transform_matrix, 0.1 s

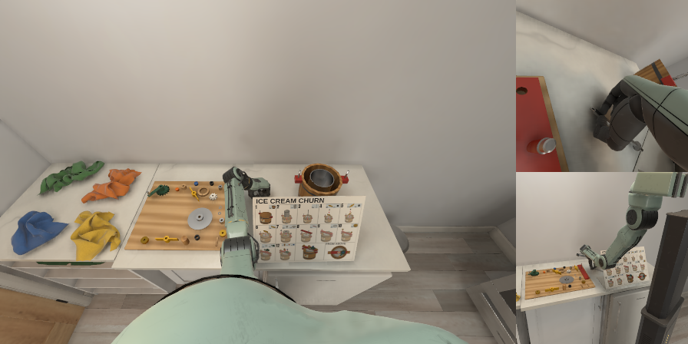R 627 -297 4, -19 -5 -98, 18 -98 1, 0, tips 23 43 129, 25 65 130, 8 53 84, -13 48 74. Base. Head -25 49. Camera 101 -34 872, 60 -28 -75, -43 -90 0
matrix: 0.965 0.177 -0.191 0.627 0.171 -0.984 -0.047 -0.297 -0.197 0.013 -0.980 0.004; gripper: 0.000; thumb: 0.023 0.043 0.129; index: 0.025 0.065 0.130; middle: 0.008 0.053 0.084; ring: -0.013 0.048 0.074
base: 0.000 0.000 0.000
head: -0.443 0.849

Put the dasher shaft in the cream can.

matrix: 0.959 0.236 -0.158 0.627 0.231 -0.972 -0.053 -0.288 -0.166 0.015 -0.986 0.013; thumb: 0.023 0.045 0.128; index: 0.025 0.063 0.129; middle: 0.008 0.052 0.080; ring: -0.013 0.049 0.071
head: -0.442 0.849
